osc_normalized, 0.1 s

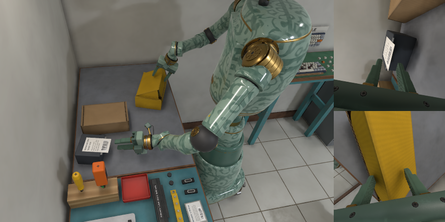R 420 -145 127, 40 1 -91, 91 1 40, 63. L 533 329 88, 97 11 -20, -20 -1 -98, 32. Base. Camera 288 948 990, 5 -69 -72, -99 -13 6

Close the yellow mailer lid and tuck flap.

[0.001, -0.009, -0.031, 0.000, 0.000, 0.000, -0.15, 0.000, 0.000, 0.000, 0.000, 0.000, 0.000, 0.42, 0.000, 0.000, 0.000]
